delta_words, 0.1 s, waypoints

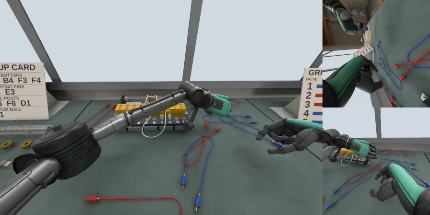R 321 286 221, -66 75 -3, -5 -1 100, 18, tips 15 24 124, 15 69 126, 6 44 74, -10 40 66, -22 39 59. L 238 306 395, 29 67 68, -92 0 39, 17, tips 15 -24 124, 15 -69 126, 6 -43 74, -10 -40 66, -22 -39 59. Base. Camera 429, 1 58 82, 100 -1 0

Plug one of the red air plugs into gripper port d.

R down 1 open 1t500499500i500500500m500500500r500500500l501501499 L right 2 down 56 away 21 tipaway 0t500500500i500500500m500500500r500501500l500500500 B500500500
